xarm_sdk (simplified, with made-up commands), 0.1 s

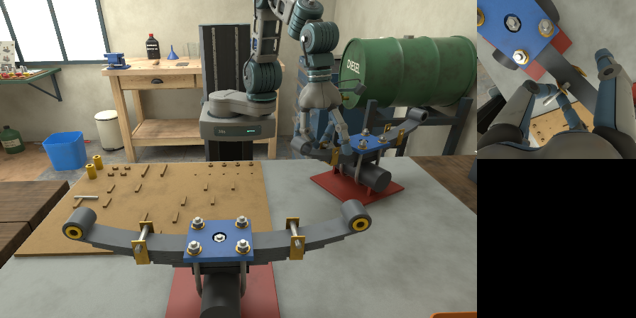R 499 262 156, 15 7 -99, 44 -90 0, 4, tips 0 -11 157, 98 0 155, 0 12 157, -97 0 156. Base. Camera 1216 36 487, -89 1 -46, 2 100 -2
arm.set_servo_cartesian([498.7, 261.7, 156.0, -179.9, -9.6, 25.9])
arm.set_gripper_position(20)
arm.move_thumb(0.0, -11.2, 156.9)
arm.move_index(97.7, 0.0, 155.4)
arm.move_middle(0.0, 11.7, 157.2)
arm.move_ring(-97.0, 0.0, 155.7)
base.move(0.0, 0.0, 0.0)

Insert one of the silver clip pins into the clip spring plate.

arm.set_servo_cartesian([498.6, 261.6, 156.0, -179.9, -9.6, 25.8])
arm.set_gripper_position(0)
arm.move_thumb(0.0, -12.1, 156.9)
arm.move_index(98.2, 0.0, 155.7)
arm.move_middle(0.0, 10.7, 157.2)
arm.move_ring(-97.1, 0.0, 155.7)
